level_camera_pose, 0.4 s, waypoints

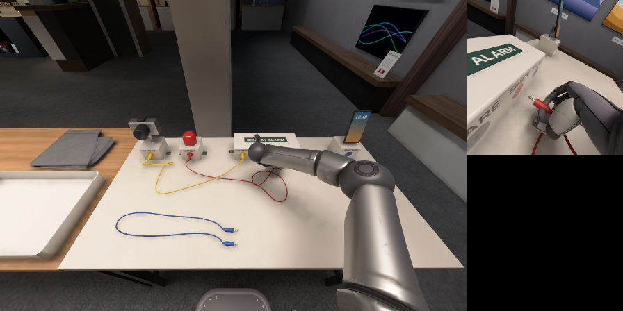R 185 544 467, 3 91 42, 100 0 -7, 2, tips 16 28 89, 16 47 91, 6 38 53, -8 36 47. Base. Head 0 46. Camera 570, 0 72 69, 100 0 0
R546636367503591542600500493002t500500500i500500500m500500500r500500500 B500500500 E500500

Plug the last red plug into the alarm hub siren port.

R546636372503591541600500494000t501509496i501492495r500499500
